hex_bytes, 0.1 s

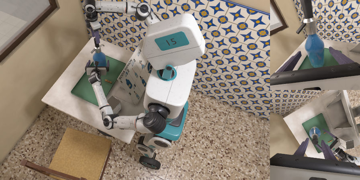R -225 1036 990, 0 100 0, 48 0 -88, 56. L -224 1237 946, -2 47 88, 100 0 2, 128. Base. Camera 1403, 3 87 50, 100 -4 0

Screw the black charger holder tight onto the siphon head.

83283778C8008008008F68287FD71E80080080000F800800800
